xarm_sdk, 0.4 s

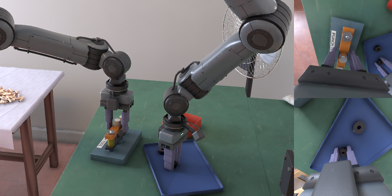R 236 -249 19, 0 0 -100, 97 -26 0, 27. L 287 -52 82, 0 0 -100, 0 -100 0, 42. Base. Camera -756 -457 702, 87 26 -42, 30 -95 3
right.set_servo_cartesian([236.2, -248.7, 18.9, -180.0, -0.1, 75.0])
right.set_gripper_position(240)
left.set_servo_cartesian([286.6, -51.8, 82.0, -179.9, -0.1, 0.1])
left.set_gripper_position(384)
base.move(0.0, 0.0, 0.0)

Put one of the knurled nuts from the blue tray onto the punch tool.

right.set_servo_cartesian([236.5, -236.0, 54.4, -180.1, -0.2, 94.6])
right.set_gripper_position(149)
left.set_servo_cartesian([286.7, -38.6, 146.2, -180.0, -0.1, 0.2])
